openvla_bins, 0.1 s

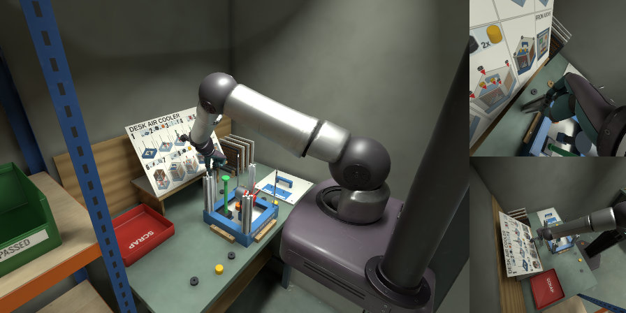R -99 69 1120, -6 89 44, 53 -35 78, 5, tips 15 30 124, 16 57 126, 6 43 72, -10 40 64, -21 39 58. Base. Camera 735, 1 -89 -46

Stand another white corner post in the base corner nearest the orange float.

128 125 127 128 128 128 0 128 128 128 128 128 128 128 128 127 128 128 127 128 128 127 128 128 128
